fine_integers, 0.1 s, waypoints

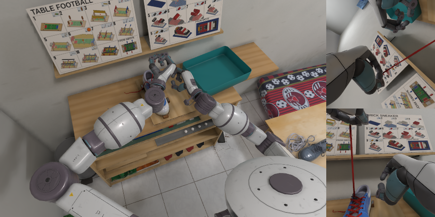R 861 -54 960, 71 45 -54, 70 -36 61, 1, tips 24 42 133, 27 74 135, 9 54 93. L 859 34 1174, 97 8 21, -10 99 9, 0, tips 25 -50 134, 29 -65 136, 9 -56 79. Base. Camera 176 271 1826, 51 -20 -84, -37 -93 0
86074,-5430,95969,20481,16983,14393,139,2413,4242,13333,2690,7411,13531,887,5429,9295,85879,3411,117375,23,13610,1437,0,2464,-4966,13381,2850,-6460,13568,901,-5593,7869,0,0,0

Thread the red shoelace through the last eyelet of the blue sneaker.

86086,-5459,96022,20481,16984,14393,136,2438,4274,13350,2657,7402,13545,887,5433,9307,85756,3318,118009,-18,13687,1423,0,2549,-5909,12881,2895,-5640,13103,904,-5569,7883,-5,-2,-1
